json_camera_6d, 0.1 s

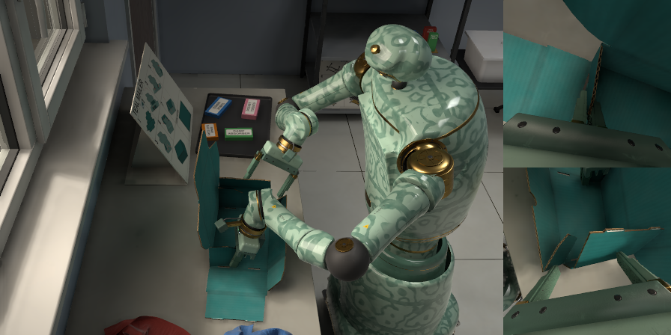R 35 52 1727, -50 82 27, -85 -40 -35, 105. L -46 248 1600, -34 75 57, -7 -63 78, 4. Base. Camera 1941, 4 -77 -63
{"right": {"position": [0.035, 0.052, 1.727], "rotation": [0.182, 0.407, -0.895, -0.847, -0.397, -0.352], "gripper": 0.105}, "left": {"position": [-0.046, 0.248, 1.600], "rotation": [-0.936, -0.226, -0.270, -0.073, -0.626, 0.777], "gripper": 0.004}, "base": [0.000, 0.000, 0.000]}

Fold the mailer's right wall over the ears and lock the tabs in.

{"right": {"position": [0.013, 0.064, 1.709], "rotation": [0.176, 0.444, -0.879, -0.856, -0.371, -0.359], "gripper": 0.105}, "left": {"position": [-0.044, 0.256, 1.612], "rotation": [-0.942, -0.216, -0.258, -0.065, -0.636, 0.769], "gripper": 0.005}, "base": [0.000, 0.000, 0.001]}
